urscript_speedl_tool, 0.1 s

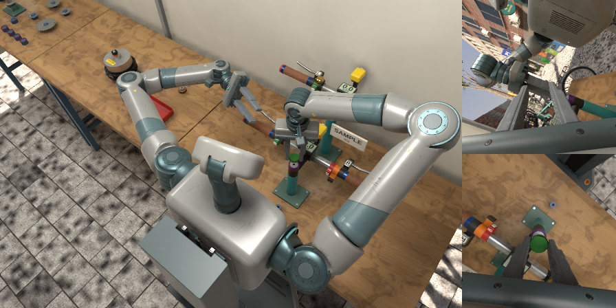R 120 1019 688, 0 100 0, -99 0 17, 34. L -7 942 818, 46 -2 -89, -44 86 -25, 40. Base. Camera 1279, -8 82 57, 100 9 0

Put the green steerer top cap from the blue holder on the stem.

speedl(in_tool([-0.001, 0.001, 0.061, 0.13, 0.02, -0.01]), a=5) # right
rq_move(206) # right
speedl(in_tool([0.000, 0.000, 0.000, 0.00, 0.00, 0.00]), a=5) # left
rq_move(175) # left
set_base([0.000, 0.000, 0.00])
